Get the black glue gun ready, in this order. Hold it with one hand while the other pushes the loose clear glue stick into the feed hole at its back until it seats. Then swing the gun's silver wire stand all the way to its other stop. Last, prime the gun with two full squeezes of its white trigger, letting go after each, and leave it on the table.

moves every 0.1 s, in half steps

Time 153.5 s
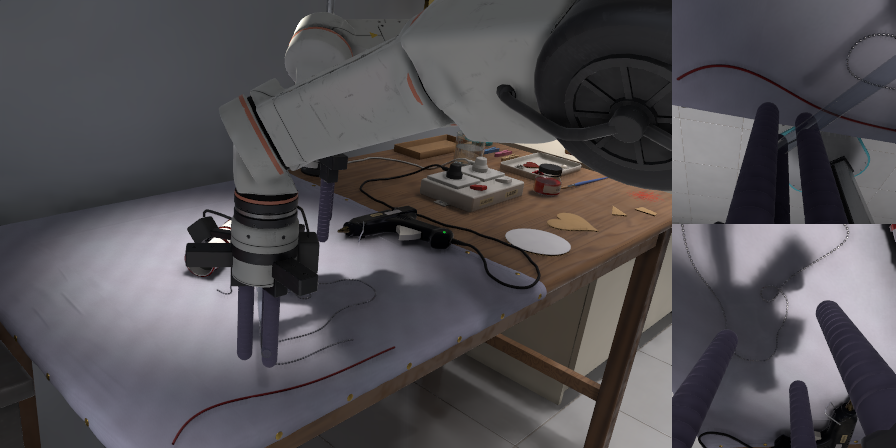C522 R501597479500600500400500503072e595529506 L490607409501600500538500593018e544509333

R524500537503462499504
R524500537501464498500
R524500537500464500503
R525500535500464500500
R525500535502462501503
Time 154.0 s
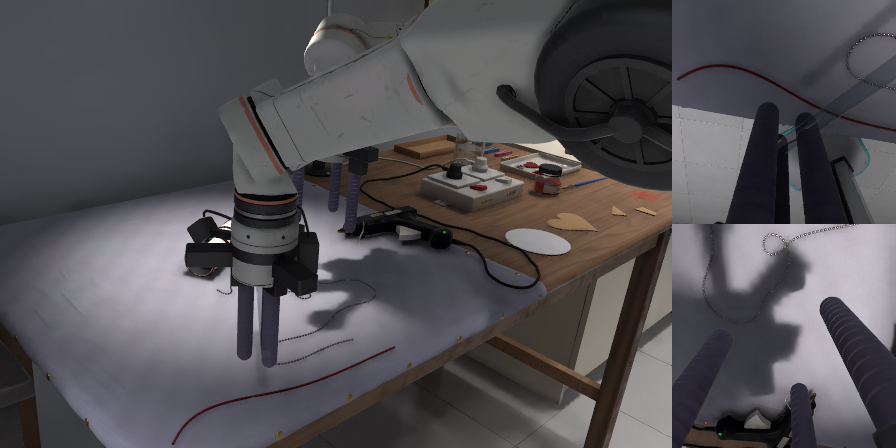C522 R507597490500600500406500467082e603533509 L490607409501600500538500593018e544509333

R524502537503462499500
R522500536501464498504
R522500536500464500500
R524500537500462500503
R524500537501462498500
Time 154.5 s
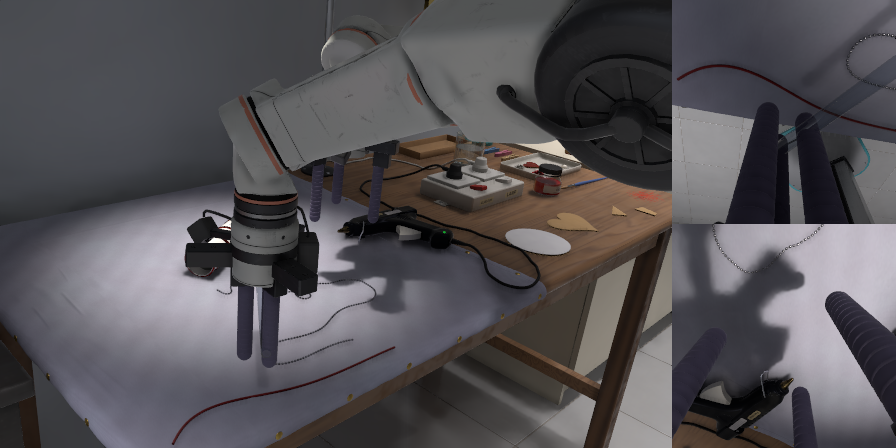C522 R513598500500600500424500435089e611537511 L490607409501600500538500593018e544509333

R524500537503464499503
R525500535502464501500
R525500535500462500504
R524500537500462500500
R524500537500464500500
